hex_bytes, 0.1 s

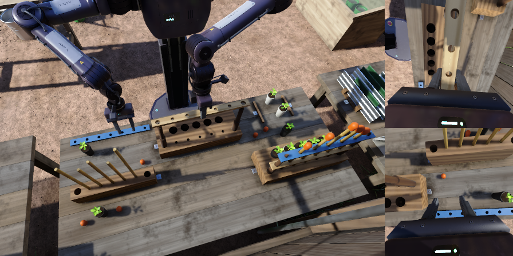R -286 862 454, 10 94 -33, -97 1 -26, 52. L 45 744 475, 4 99 -13, 26 -13 -96, 33. Base. Camera 1780, 1 88 47, 100 -1 0

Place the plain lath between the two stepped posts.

7FF7FB7FD8008008008768027F6858800800800FF5800800800
